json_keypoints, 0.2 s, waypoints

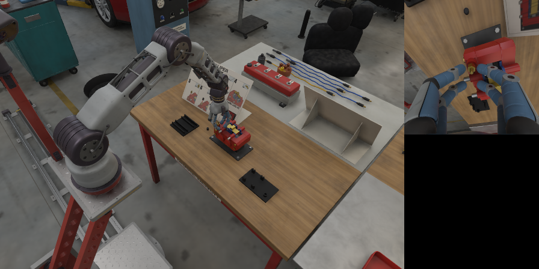R 736 -23 141, -6 -17 -98, 95 -31 0, 19, tips 19 -18 146, 18 18 146, -18 18 147, -18 -18 146. Base. Camera -18 -668 1149, 47 48 -74, 71 -70 -1
{"arm": {"points": [743.2, -3.1, 259.4, 717.4, -16.9, 141.4, 754.8, -29.3, 141.2], "thumb": [18.8, -17.8, 146.3], "index": [18.4, 17.6, 146.1], "middle": [-18.4, 17.9, 146.7], "ring": [-18.4, -17.8, 146.5]}, "base": [0.0, 0.0, 0.000]}

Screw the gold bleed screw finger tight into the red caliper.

{"arm": {"points": [740.8, -3.6, 259.6, 725.2, -27.1, 141.3, 764.0, -20.2, 141.4], "thumb": [18.8, -18.2, 146.3], "index": [18.4, 18.1, 146.2], "middle": [-18.4, 17.1, 146.5], "ring": [-18.4, -17.0, 146.3]}}
